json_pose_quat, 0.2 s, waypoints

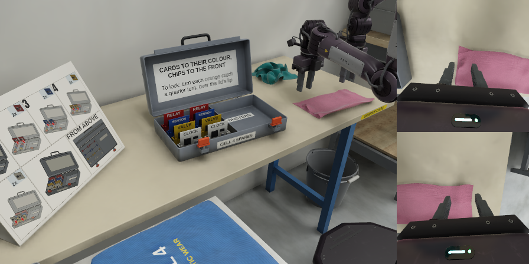R 419 -91 64, 0 0 -100, 3 -100 0, 52. L 423 145 80, 0 0 -100, 0 -100 0, 36. Base. Camera -406 1101 638, 73 -44 -53, -52 -86 0
{"right": {"position": [0.419, -0.091, 0.064], "rotation": [0.002, 1.000, 0.017, -0.001], "gripper": 0.052}, "left": {"position": [0.423, 0.145, 0.080], "rotation": [0.002, 1.000, 0.001, 0.001], "gripper": 0.036}, "base": [0.000, 0.000, 0.000]}

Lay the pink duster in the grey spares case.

{"right": {"position": [0.419, -0.090, 0.082], "rotation": [0.003, 1.000, 0.017, -0.002]}, "left": {"position": [0.423, 0.144, 0.083], "rotation": [0.001, 1.000, 0.001, 0.000]}}
